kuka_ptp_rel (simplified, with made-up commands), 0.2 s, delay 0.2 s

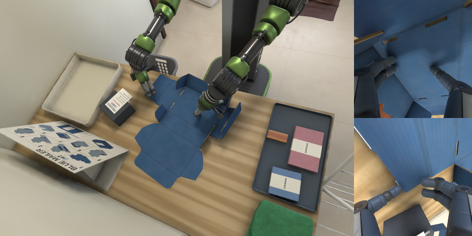R joints 6 5 78 -22 -83 -62, 522 -271 23, 31 22 -93, 41 85 34, 35, tips 0 -29 131, 12 23 131, -12 23 131. L joints -17 6 74 26 -48 153, 501 31 19, -12 -13 -98, 81 -58 -3, 70, tips 0 44 144, 12 -44 145, -12 -43 145. Torso joints 761. Base. Camera 856 230 884, -28 -33 -90, -43 88 -19

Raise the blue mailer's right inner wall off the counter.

R: PTP_REL {A1 -2.44, A2 -0.50, A3 2.76, A4 -0.68, A5 -1.44, A6 -0.87}
R: GRIP(18.8)
R: SET_thumb({thumb_x 0.0, thumb_y 0.6, thumb_z -0.9})
L: PTP_REL {A1 0.02, A2 0.03, A3 -0.05, A4 0.02, A5 0.00, A6 -0.03}
L: GRIP(69.1)
